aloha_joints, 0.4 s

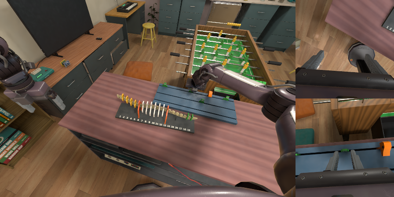R joints 71 45 -86 64 -49 -28 -57, 686 -378 80, 48 -22 -85, -41 -91 1, 32. L joints 136 58 -136 100 -81 21 124, 472 366 266, 0 0 -100, 0 -100 0, 110. Torso joints 829. Base. Head -7 50. Camera 133 -8 675, 64 -7 -77, -11 -99 0
[2.372, 1.016, -2.379, 1.746, -1.412, 0.365, 2.166, 1.00, 1.247, 0.784, -1.505, 1.112, -0.859, -0.482, -0.987, 0.29, 0.829, 0.000, 0.000, 0.000, -0.114, 0.869]

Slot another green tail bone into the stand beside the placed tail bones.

[2.374, 1.018, -2.379, 1.749, -1.413, 0.365, 2.167, 1.00, 1.217, 0.710, -1.524, 0.959, -0.780, -0.427, -1.054, 0.00, 0.829, 0.000, 0.000, 0.000, -0.114, 0.869]
